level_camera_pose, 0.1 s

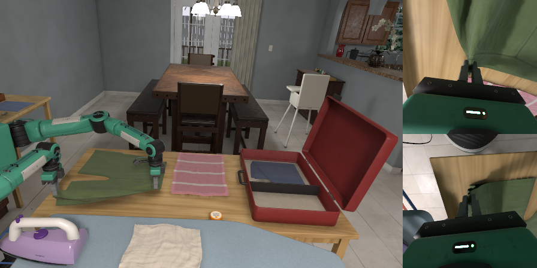R -616 751 960, 1 100 -3, -14 3 99, 9. L -184 774 1078, 0 100 -2, -14 2 99, 9. Base. Camera 1633, 2 41 91, 100 -6 0
R346688490501600497486503599009 L454694519500600498486502599009 B500500500

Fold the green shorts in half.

R347682493501600494480506598005 L455690522501600495481506598005
